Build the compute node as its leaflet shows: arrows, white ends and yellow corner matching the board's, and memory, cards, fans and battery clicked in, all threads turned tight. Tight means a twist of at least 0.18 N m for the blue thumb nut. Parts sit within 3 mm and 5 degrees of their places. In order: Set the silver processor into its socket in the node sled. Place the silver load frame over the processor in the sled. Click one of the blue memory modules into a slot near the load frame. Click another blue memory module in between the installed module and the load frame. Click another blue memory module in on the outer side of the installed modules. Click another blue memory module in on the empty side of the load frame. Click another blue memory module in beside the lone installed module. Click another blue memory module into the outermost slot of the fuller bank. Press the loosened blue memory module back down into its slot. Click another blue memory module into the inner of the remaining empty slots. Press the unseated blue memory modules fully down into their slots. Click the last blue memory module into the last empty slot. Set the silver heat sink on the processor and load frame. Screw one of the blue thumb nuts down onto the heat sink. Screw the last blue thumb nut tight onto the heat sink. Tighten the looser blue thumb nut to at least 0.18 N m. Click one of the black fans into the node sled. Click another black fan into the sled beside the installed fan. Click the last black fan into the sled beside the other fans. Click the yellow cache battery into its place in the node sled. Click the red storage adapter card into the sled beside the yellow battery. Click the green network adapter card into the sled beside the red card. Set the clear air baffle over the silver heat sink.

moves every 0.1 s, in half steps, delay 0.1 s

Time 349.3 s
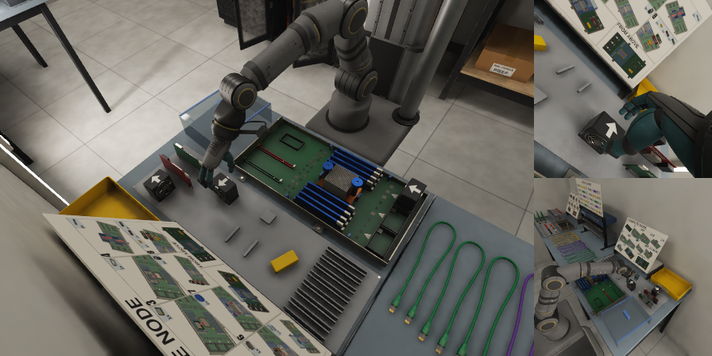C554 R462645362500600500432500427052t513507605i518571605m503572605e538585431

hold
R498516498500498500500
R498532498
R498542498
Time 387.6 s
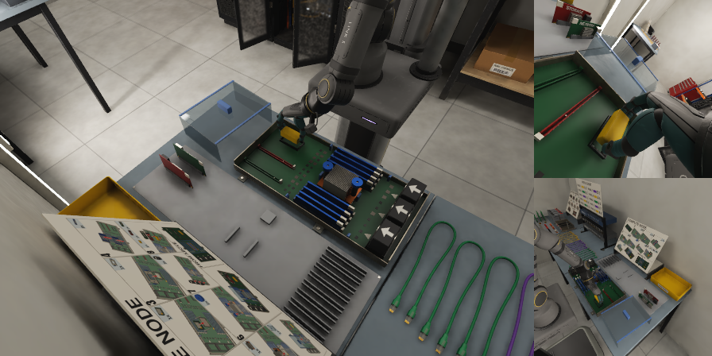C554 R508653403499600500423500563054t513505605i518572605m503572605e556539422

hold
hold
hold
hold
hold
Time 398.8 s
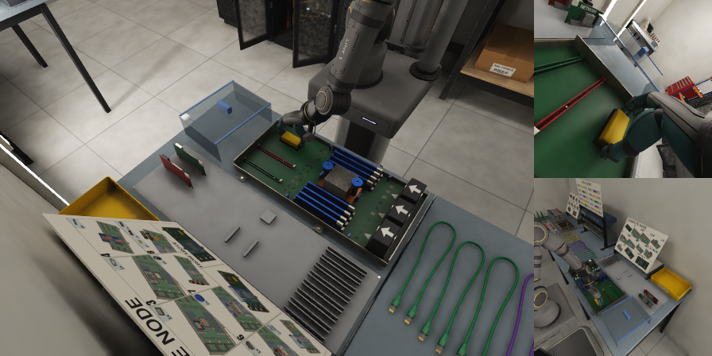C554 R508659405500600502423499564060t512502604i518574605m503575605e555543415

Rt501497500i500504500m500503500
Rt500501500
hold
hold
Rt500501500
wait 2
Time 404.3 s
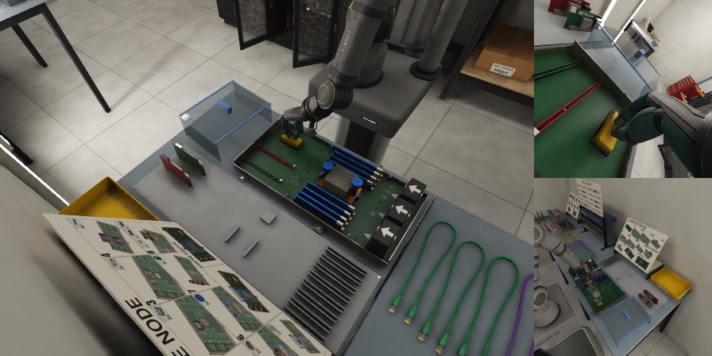C554 R508656404500600500423500564005t513531604i517549605m503548605e555541418

Rt500499500
hold
Rt500499501
R498524500t500499501
R498528500t501503500i500498500m500499500
R498532500t501509497i500494498m500497499
R498534500t502513495i500491497m500496498
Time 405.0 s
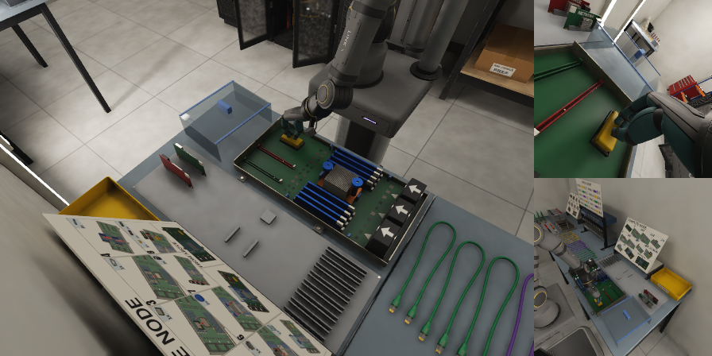C554 R508656404500600499423500564005t512531604i517548605m503548605e555541418

Rt501511496i500493497
Rt501510497i500493498m500499500
Rt502511497i499494498
Rt503514495i499494497m500498499
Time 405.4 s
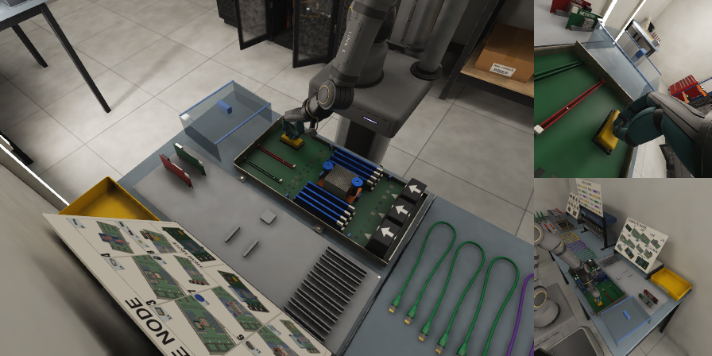C554 R509657404500600499423501564000t512534602i518543603m503545603e555541418

R494528505t504517493i499492496m500497498
R495512507t503512496i500497498m500500499
R491490507t502499501i501506502m500507502
R470464501502488502500t502490503i501513503m500511503
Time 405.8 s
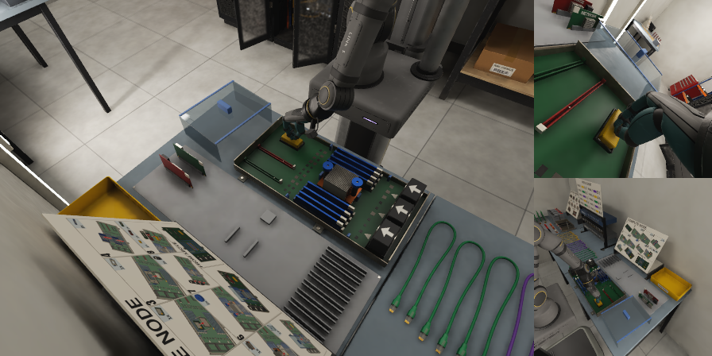C554 R509657403501600499423501564000t511535601i517541602m503543602e555541418

R448440488502472502500t501487503m500510502
R416428473500454500500i500508501m500506501
R389432464500440500500
R373434460500430500500
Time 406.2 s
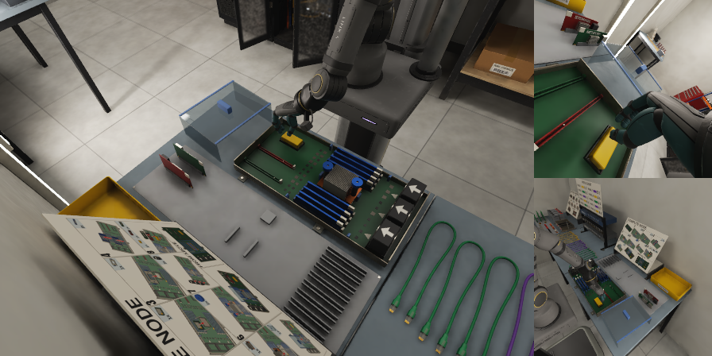C554 R501648402500600500415500553016t513525604i518554605m503554605e554538426

R367434461500426502500
R366434459500426500500
R366434459498426500500
R370436458498428500500
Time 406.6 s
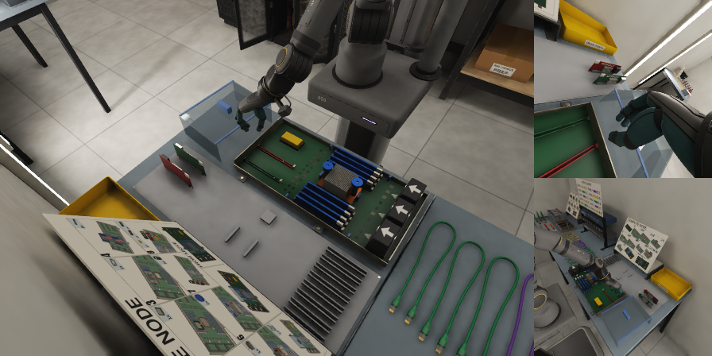C554 R479637395501600501401501512019t513523605i518555605m503555605e549537431

R373438460498430502500
R373438460498430502500
R368436459498428502500
R368434459496426500500
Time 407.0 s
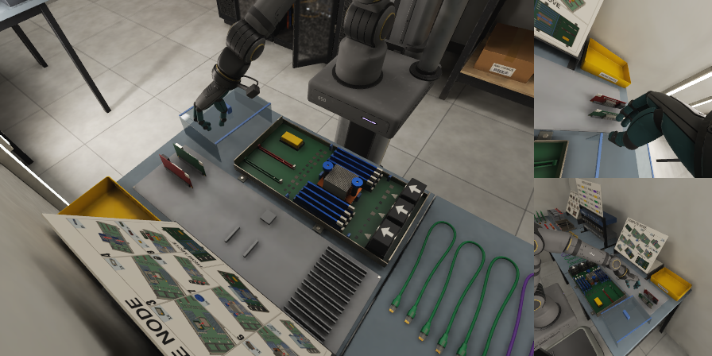C554 R456626388501600502405501469019t513523605i518555605m503555605e538539432

R372434456496428500500
R391442464494438501500
R416456471494452501500
R450474484496470500500
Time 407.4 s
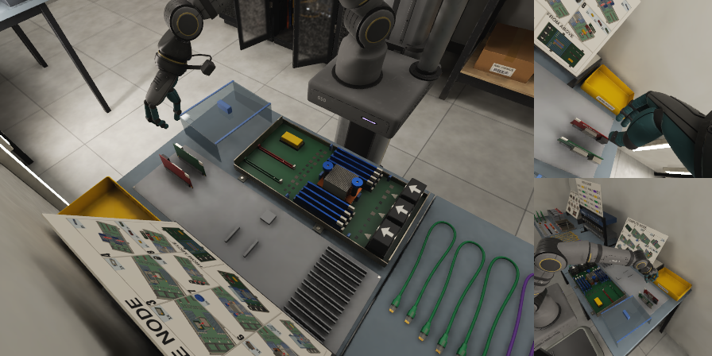C554 R434614381500600502426501432019t513523605i518555605m503555605e518549437

R477488493
hold
hold
hold
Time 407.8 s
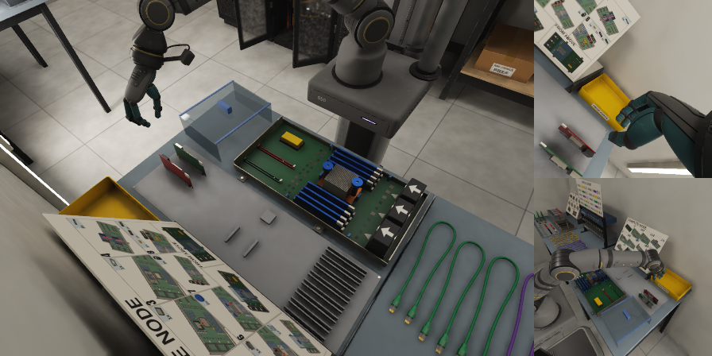C554 R427611380500600500436500423019t513523605i518555605m503555605e511556437

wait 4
R502502500
R502510500e498512502
R500524500e498526502
R500542500e498544500
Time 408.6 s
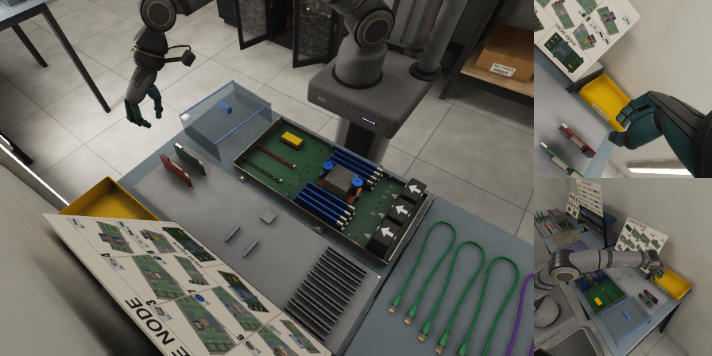C554 R427612379500600500436500423019t513523605i518555605m503555605e511556438

R500556500e498552500
R500568498e498558500
R500562500e498556500
R500558500e498554498
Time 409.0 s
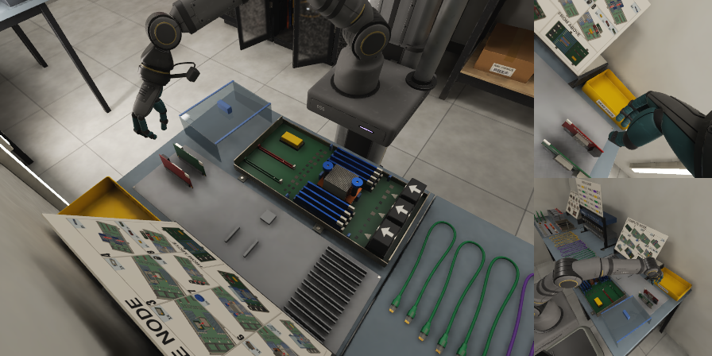C554 R427622379500600500436500423019t513523605i518555605m503555605e511564438

R500550500e500552500
R500550500e498552500
R500550500e498552500
R500552500e500552500
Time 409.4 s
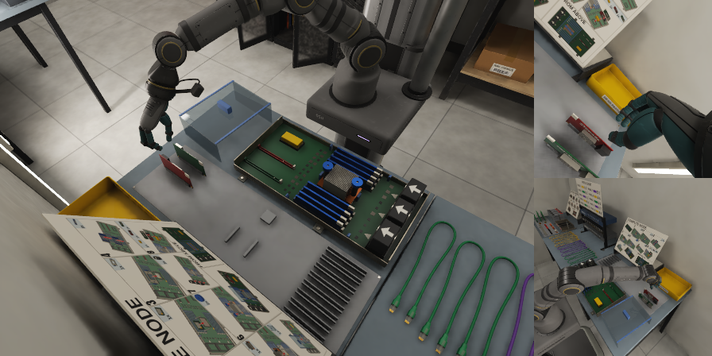C554 R427632379500600500436500423019t513523605i518555605m503555605e511574438

R500550500e500552498
R500542500e500552498
R500526500e502540498
R500512500
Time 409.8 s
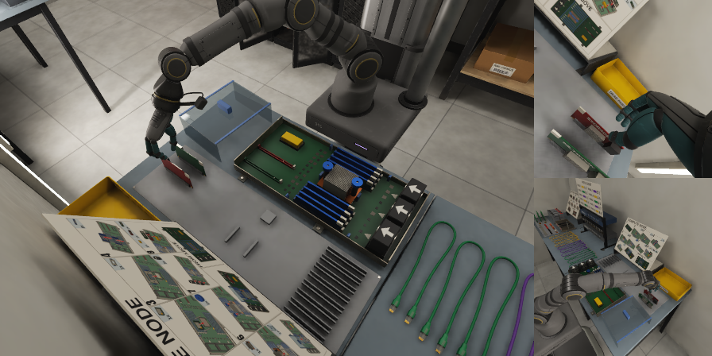C554 R427640379500600500436500423019t513523605i518555605m503555605e511583438

hold
hold
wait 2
R500510500
R500520500
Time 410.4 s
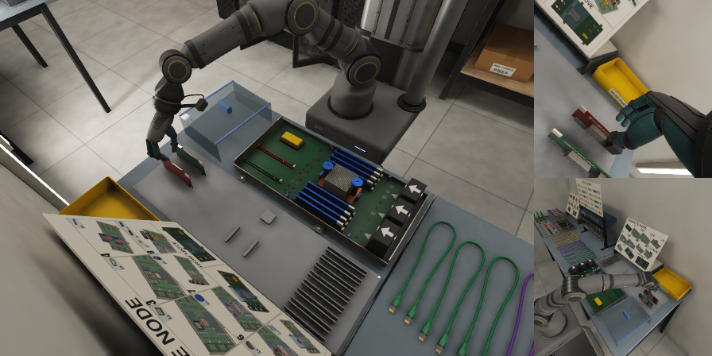C554 R427641379500600500436500423019t513523605i518555605m503555605e511586438

R500526500500500498500
R500526500
R500518498
hold
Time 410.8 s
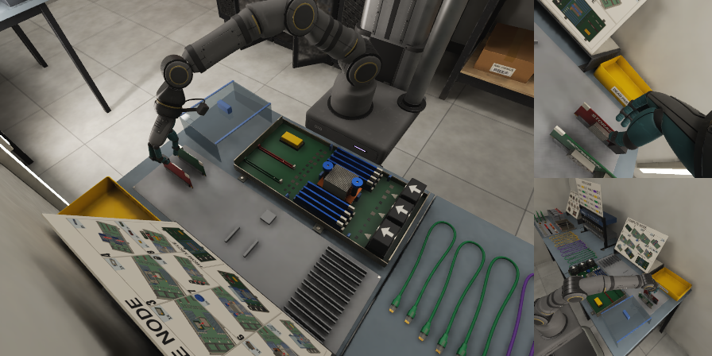C554 R427645379500600500436500423019t513523605i518555605m503555605e510587438

hold
hold
R498510500500498502500
R496524500
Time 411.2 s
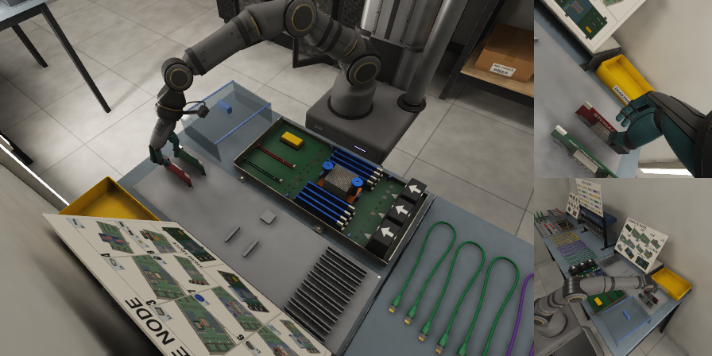C554 R427646379500600500436500423019t513523605i518555605m503555605e510587438

R496538500
R498544500
R500540500
R500530500
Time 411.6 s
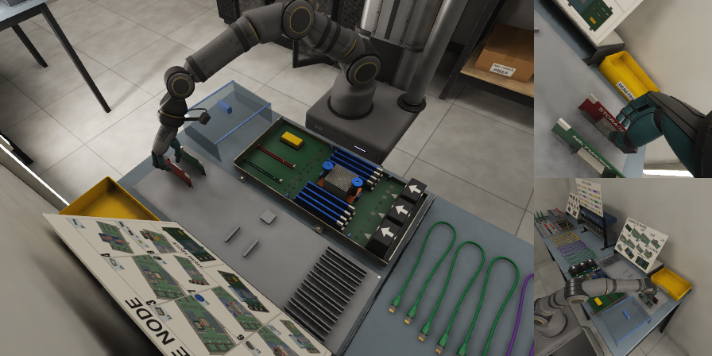C554 R427653379500600500437500423019t513523605i518555605m503555605e509589438

R500518500
hold
hold
hold
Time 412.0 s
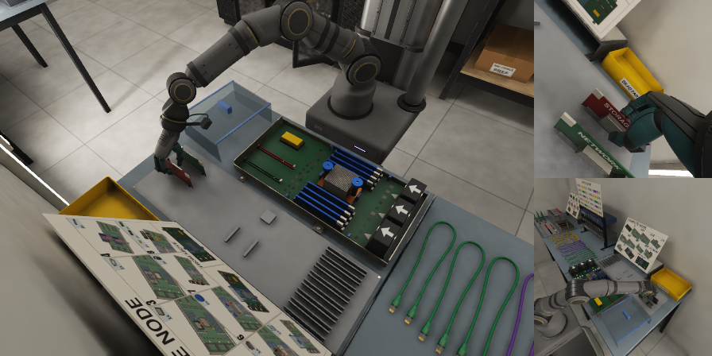C554 R427656379500600500437500423019t513523605i518555605m503555605e508590438

Rt500503500i500498500m500498500
Rt500506500i500496500m500495500
Ri500496500
Rt500505500i500495500m500495500
Rt500505500i500495500m500495500
Rt500503500i500495500m500495500
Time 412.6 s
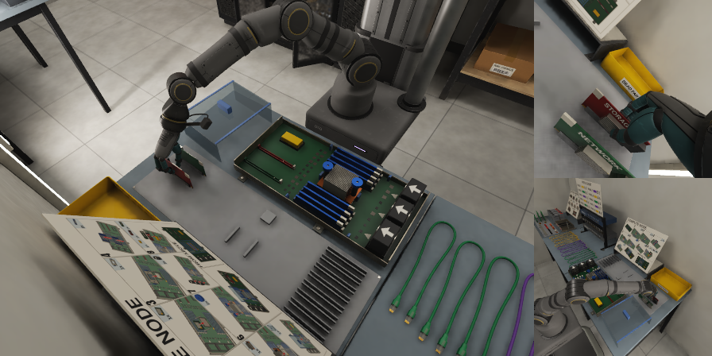C554 R427656379500600500437500423009t513529605i518551605m503550605e508590438

Rt500502500i500499500m500499500
Rt500506498i500497499m500498499
Rt501510496i500495498m500497498
Rt501512496i500494498
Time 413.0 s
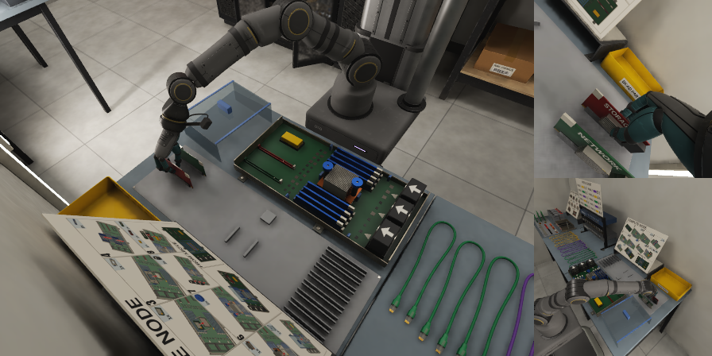C554 R427656379500600500437500423007t513530605i518549606m503549606e508590438

Rt501512496i499493497m501495498
hold
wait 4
R500496500
R500486500
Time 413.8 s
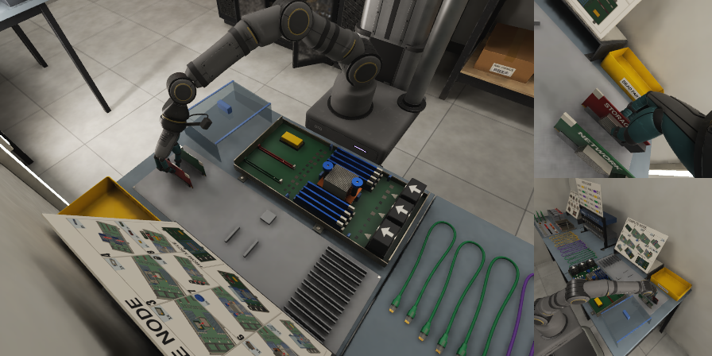C554 R427656379500600500437500423005t513530605i517548605m504549606e508590438

R500470500
R500444500
R502420500
R512400503
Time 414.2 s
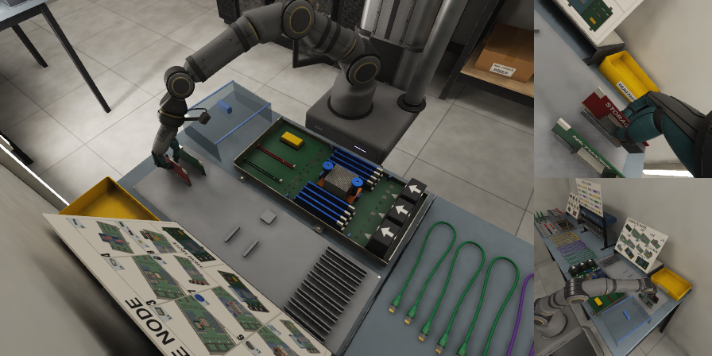C554 R427649379500600500437500423005t513530605i517548605m504549606e509589438

R529398505
R566416513
R599444519
R628474526502500498500
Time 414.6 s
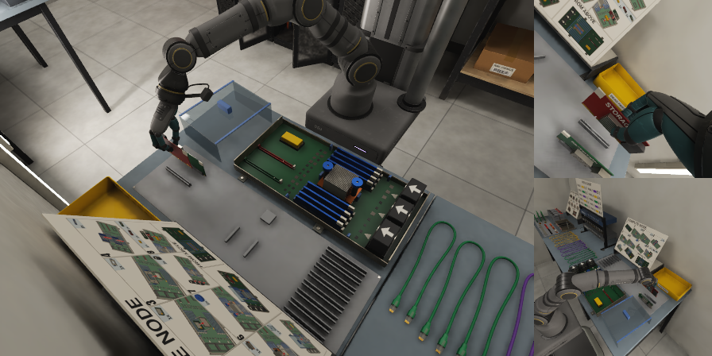C554 R434633380499600500436500423005t513530605i517548605m504549606e515581439

R638492527
R644502528
R644506528
R644506528502498498500
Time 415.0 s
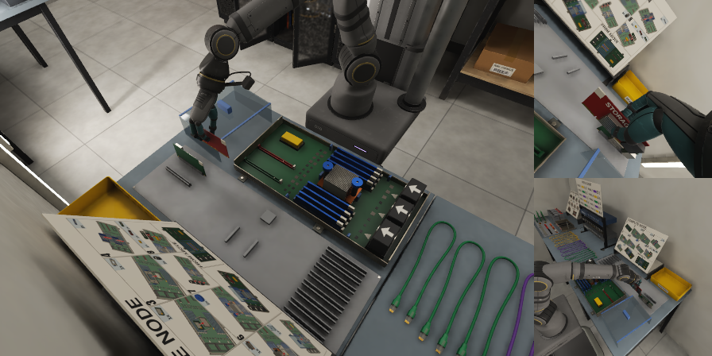C554 R458631385500600500436500423005t513530605i517548605m504549606e536568444

R642508528
R640512528
R632522525
R603548520
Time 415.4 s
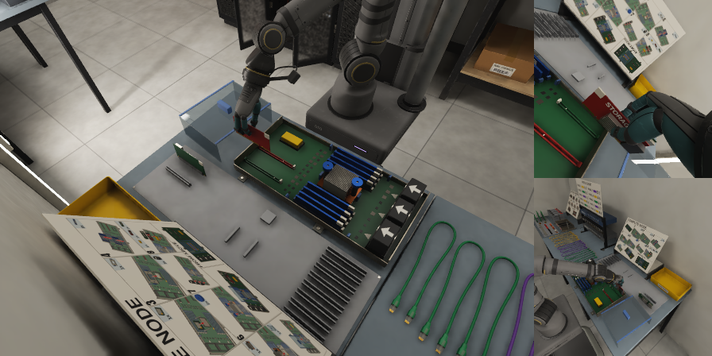C554 R484633390500600501437501422005t513530605i517548605m504549606e562564445

R568574514502500498500
R535580508
R514568502
R502540500
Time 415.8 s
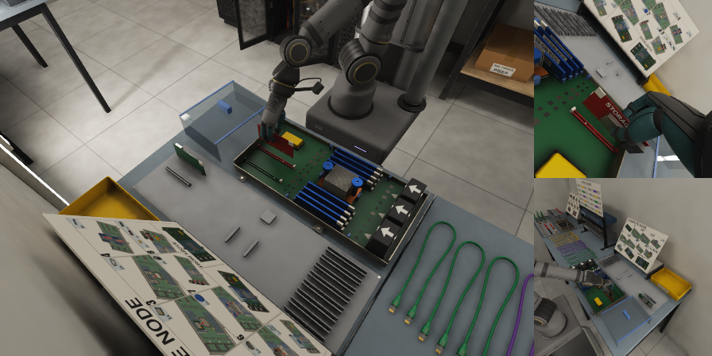C554 R496645392500600502437501422005t513530605i517548605m504549606e573565447

R498518500
hold
hold
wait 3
R496498498i500494498m500495497
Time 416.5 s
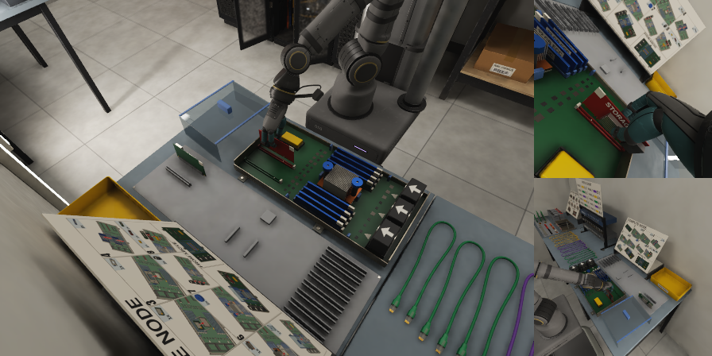C554 R496649392501600502437502422005t513530605i517548605m504549606e570565447

hold
hold
hold
hold
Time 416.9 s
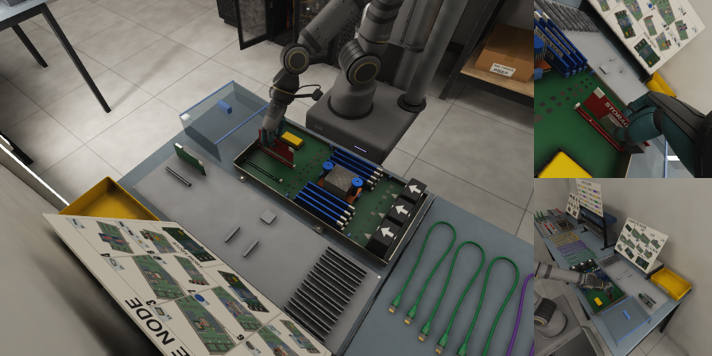C554 R495648392501600502437502422005t513530605i517549605m504548605e570565447

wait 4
R500508500500496500500
R500514500498494502500
R500520500498494502500
R500520500
R498518500500498500500
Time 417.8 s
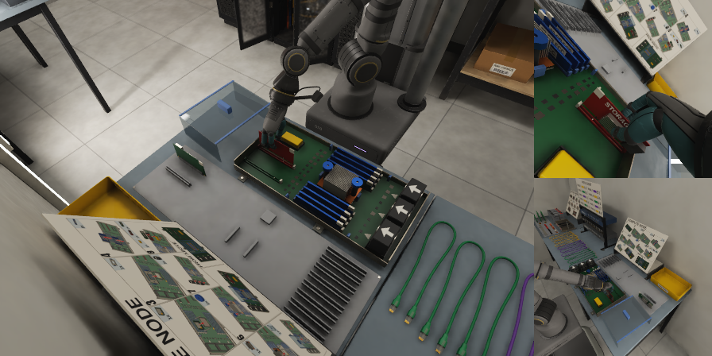C554 R496650392500600501439501421005t513530605i517549605m504548605e568564447

R498516500
R498510500
hold
hold
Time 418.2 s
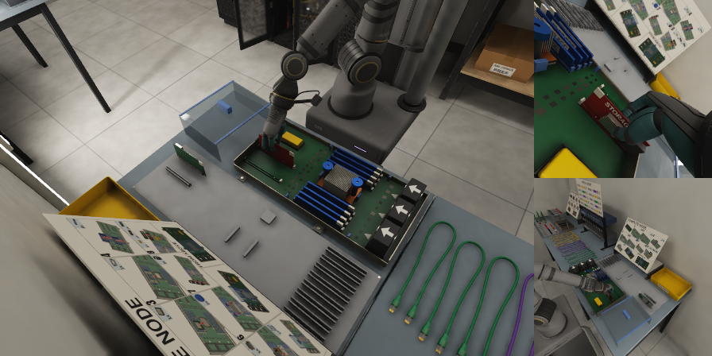C554 R495653392500600501440501420005t513530605i517549605m504548605e566564447

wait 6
Rt501514495i500491497m500494497
Rt503524490i499485494m500491496
Rt504533482i499479490m500487494
R498502500
R498510500i499478489
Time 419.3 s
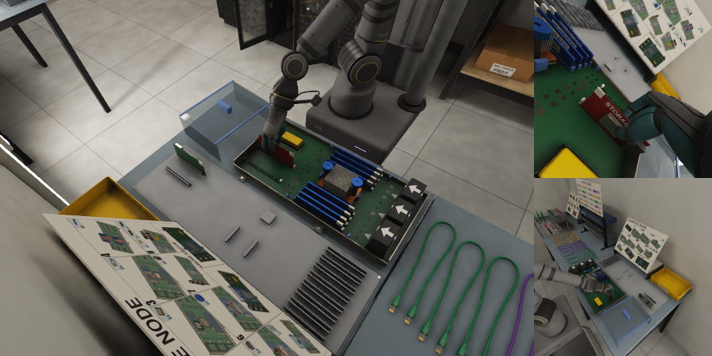C554 R496653392500600501440501420004t513532604i517548605m502548605e566564447

R498518500t505532482m503488494
R498524502m504489494
R498530502
R500530500
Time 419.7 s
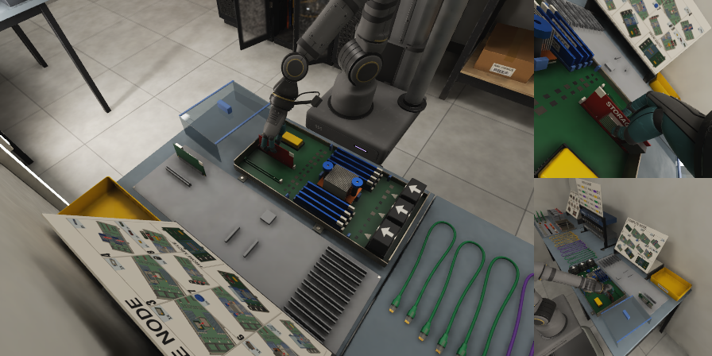C554 R495654392499600501440500420003t513532604i518548605m502547605e565564447

R500526500
R500516500
R500506500
R502498500
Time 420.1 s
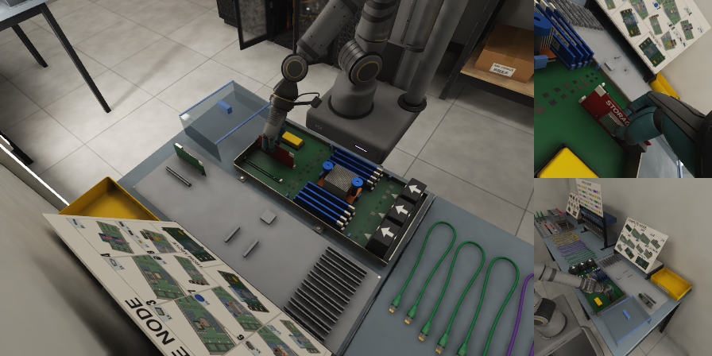C554 R495655392499600500440500420003t514532604i519547605m504547604e564564447

R502492500
R500492500
hold
R500494500
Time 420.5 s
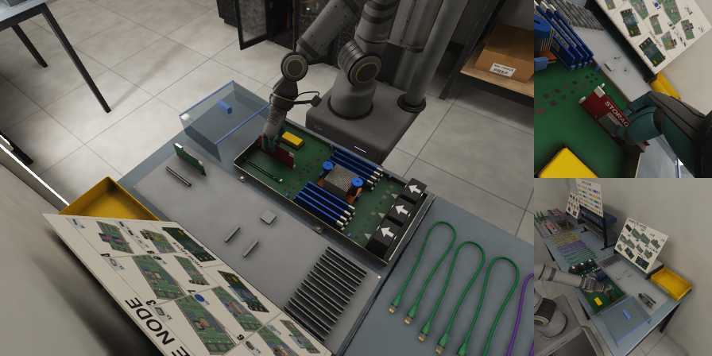C554 R495654392500600501440501420004t514532604i519548605m504548605e566564448

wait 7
Rt502519492i498488495m500493497
Rt500502500i500499500m500499500
Rt500499500i500501500m500501500
Rt500499500i501501500m500502500
Rt500499499i500502499m500502499
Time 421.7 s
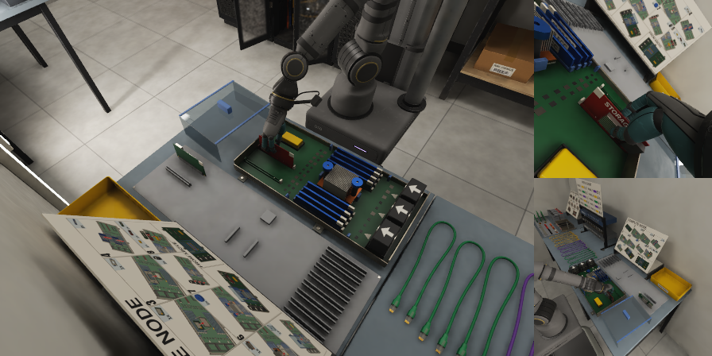C554 R495653392500600501440501420007t514529605i519549606m504549606e566564447

Rt500498499i500502499m500502499
Rt500494500i500506500m500505500
Ri499505500
Rt499496500i499503500m499503500
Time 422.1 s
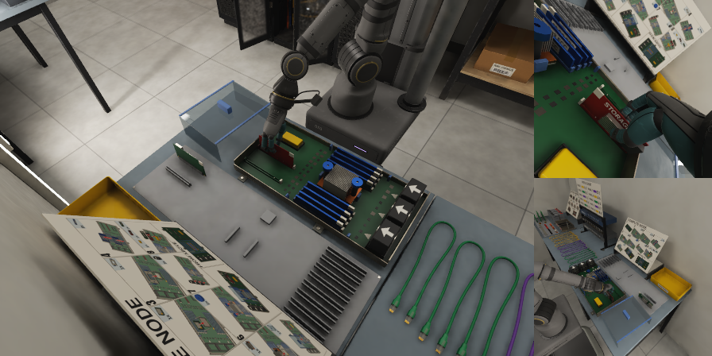C554 R496653392500600501440501420013t514527604i519553605m504552605e566564448

Rm499501500
Rt499500500
hold
R500492500
R498474500
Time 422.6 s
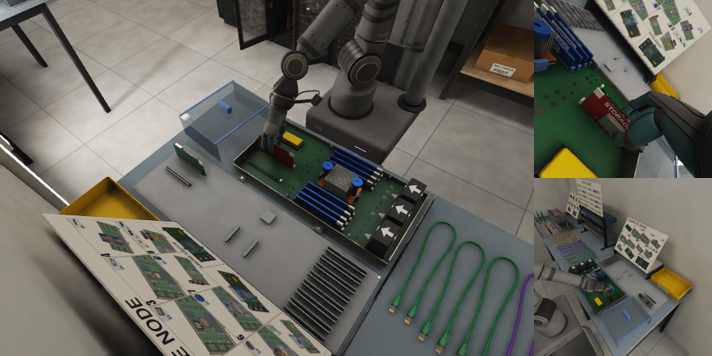C554 R496653392500600501440501420019t513523605i518555605m503555605e566564448

R498452500
R496432500e542506495
R478430499
R437446495
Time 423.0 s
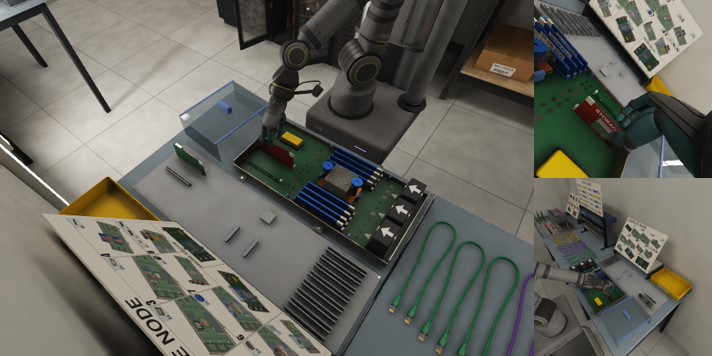C554 R495644392500600501440501420019t513524605i518555605m503555605e571565448

R397468494500502498500
R368488493
R358498492498504500500
R356502492
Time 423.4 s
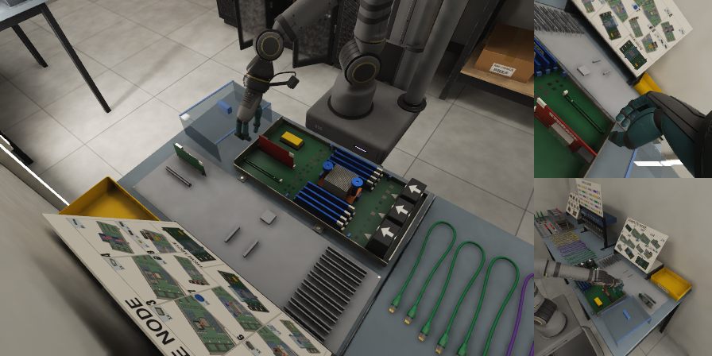C554 R478639391501600501439501421019t513524605i518555605m503555605e560563446

R356502492498504502500
R358504492
R362508492500504502500
R368514493
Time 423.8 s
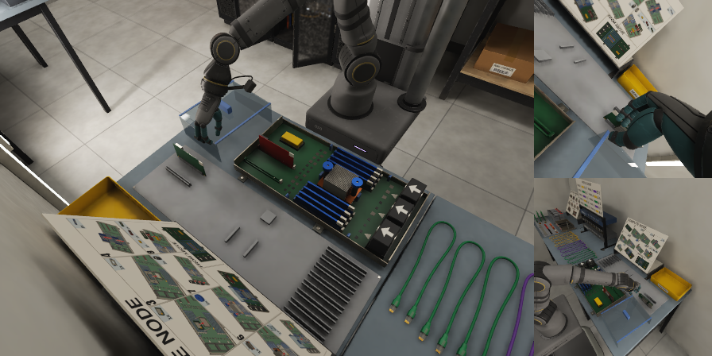C554 R452639390501600500438501422019t513524605i518555605m503555605e536568445

R394524492
R435536495498502502500
R473536495
R494524499
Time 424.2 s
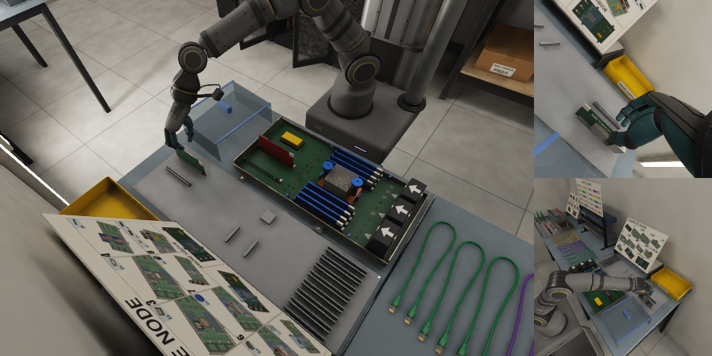C554 R436644389501600500436501423019t513524605i518555605m503555605e520577442

hold
hold
hold
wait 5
R500512500
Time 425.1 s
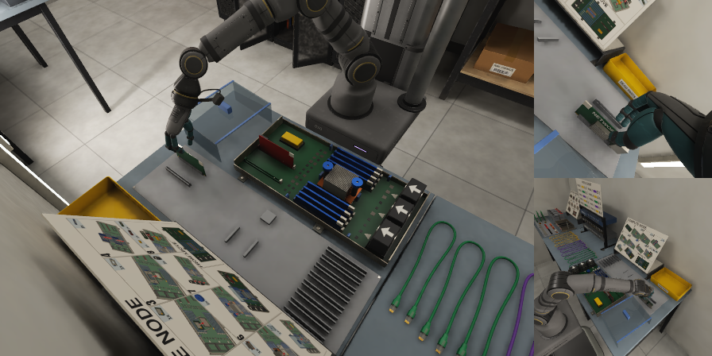C554 R435646389500600500436500423019t513524605i518555605m503555605e518578442

R498526498
R498540498
R498542498
R500538500
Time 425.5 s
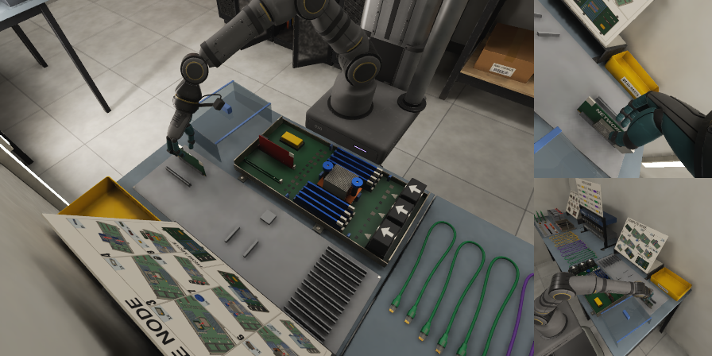C554 R435650389500600500436500423019t513524605i518555605m503555605e517579442

R500530500
R500516500
hold
hold
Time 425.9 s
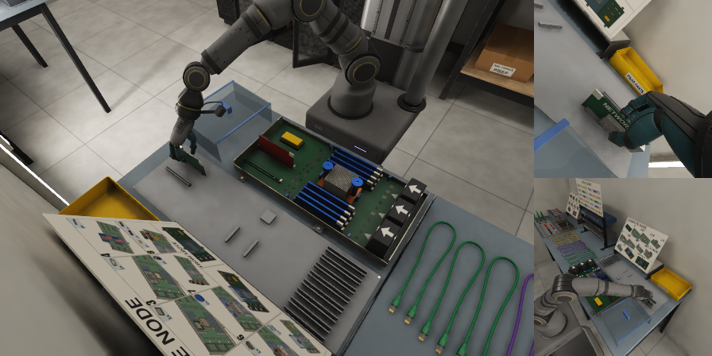C554 R435655389500600500436500423019t513524605i518555605m503555605e515580442

hold
Rt500505500i500496500m500495500
hold
Rt500505500i500496500m500495500
Rt500505500i500496500m500495500
R500500500t500505500i500496500m500499500
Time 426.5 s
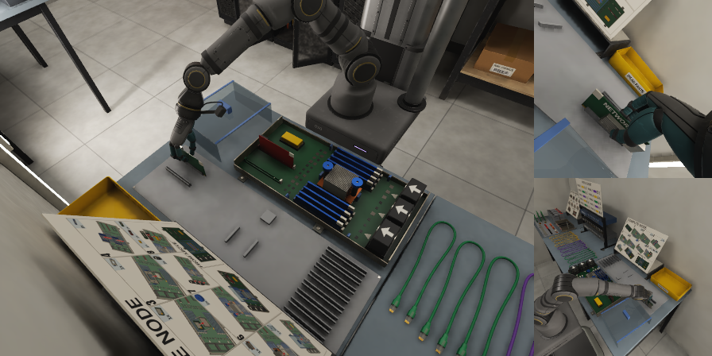C554 R435655389500600500436500423011t513528605i518552605m503551605e515580442

Rt500505500i500496500m500501500
Rt500502499i500499500m500498499
Rt501506498i500497499m500496499
Rt501510496i499494497m500494498
hold
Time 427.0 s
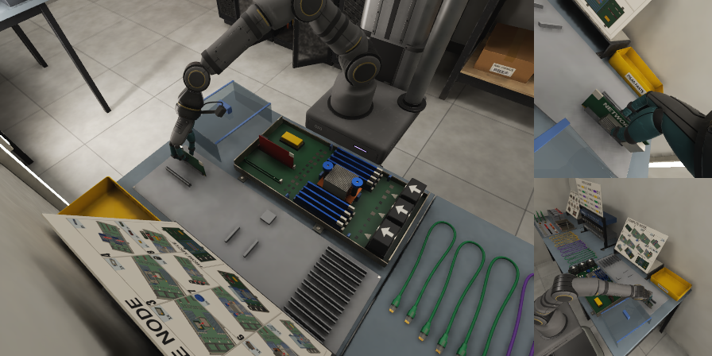C554 R435655389500600500436500423006t513531605i518549605m503550606e515580442

Rt501510496i500493498m500494498
Ri500494498
hold
Rm501495498
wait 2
R500494500
R500482500
R500460500
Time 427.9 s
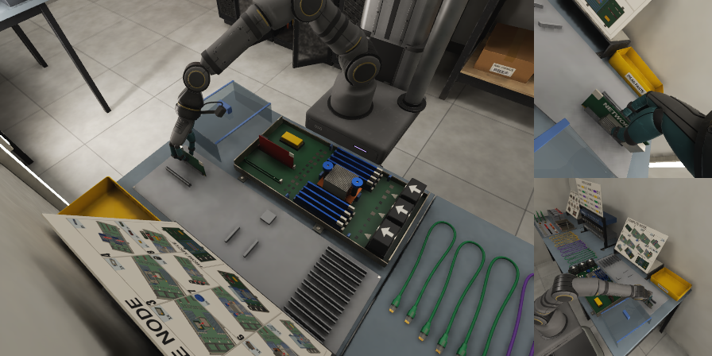C554 R435655389500600500436500423006t513531604i518549605m504549606e515580442

R500436500
R504414498
R514400496502500498500
R538404494
